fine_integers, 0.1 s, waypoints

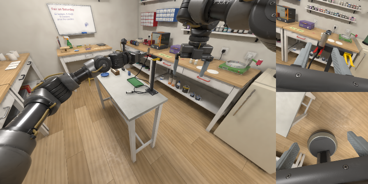R 610 -133 310, 0 0 -100, 0 -100 0, 110. L 813 120 331, 86 -51 -2, -51 -86 1, 46. Camera 136 16 519, 79 15 -59, 19 -98 0
60968,-13284,31024,-31409,-12,16,11000,81326,11973,33055,19400,-5299,18912,4613

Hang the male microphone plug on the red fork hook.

60950,-13325,31019,-31414,-8,-1,11000,76983,14512,33050,19378,-5339,18884,4613
